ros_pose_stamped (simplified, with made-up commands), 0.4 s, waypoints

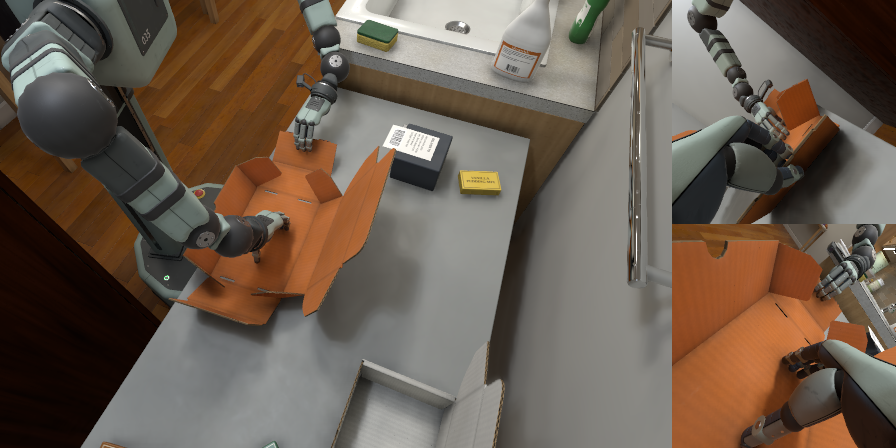R 392 -304 15, 1 0 -100, 26 97 0, 80, tips 13 -7 104, 18 85 105, 3 85 105, -11 85 102. L 422 -43 39, -13 -47 -87, 25 84 -48, 0, tips 13 -32 104, 18 -45 105, 3 -44 106, -11 -42 103. Base. Camera 593 -722 773, -7 53 -84, 99 13 0
right_pose: {position: {x: 0.3922, y: -0.3038, z: 0.0148}, orientation: {x: 0.130, y: 0.991, z: -0.002, w: 0.003}}
right_gripper: {position: 0.0797}
right_thumb: {thumb_x: 0.0126, thumb_y: -0.0069, thumb_z: 0.1044}
right_index: {index_x: 0.0177, index_y: 0.0854, index_z: 0.1055}
right_middle: {middle_x: 0.0032, middle_y: 0.0854, middle_z: 0.1051}
right_ring: {ring_x: -0.0108, ring_y: 0.0852, ring_z: 0.1020}
left_pose: {position: {x: 0.4224, y: -0.0428, z: 0.0393}, orientation: {x: -0.139, y: -0.958, z: 0.248, w: 0.034}}
left_gripper: {position: 0.0001}
left_thumb: {thumb_x: 0.0126, thumb_y: -0.0321, thumb_z: 0.1043}
left_index: {index_x: 0.0177, index_y: -0.0453, index_z: 0.1054}
left_middle: {middle_x: 0.0030, middle_y: -0.0443, middle_z: 0.1060}
left_ring: {ring_x: -0.0106, ring_y: -0.0424, ring_z: 0.1026}
base: {forward: 0.0000, left: 0.0000, turn_left: 0.000}

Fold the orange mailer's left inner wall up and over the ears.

right_pose: {position: {x: 0.3892, y: -0.3085, z: 0.0041}, orientation: {x: 0.133, y: 0.991, z: -0.023, w: -0.008}}
right_gripper: {position: 0.0777}
right_thumb: {thumb_x: 0.0127, thumb_y: -0.0067, thumb_z: 0.1045}
right_index: {index_x: 0.0176, index_y: 0.0853, index_z: 0.1055}
right_middle: {middle_x: 0.0036, middle_y: 0.0811, middle_z: 0.1073}
right_ring: {ring_x: -0.0107, ring_y: 0.0853, ring_z: 0.1020}
left_pose: {position: {x: 0.4232, y: -0.0428, z: 0.0383}, orientation: {x: -0.139, y: -0.959, z: 0.245, w: 0.035}}
left_gripper: {position: 0.0000}
left_thumb: {thumb_x: 0.0166, thumb_y: -0.0620, thumb_z: 0.0888}
left_index: {index_x: 0.0169, index_y: -0.0293, index_z: 0.0968}
left_middle: {middle_x: 0.0041, middle_y: -0.0334, middle_z: 0.0999}
left_ring: {ring_x: -0.0097, ring_y: -0.0363, ring_z: 0.0998}
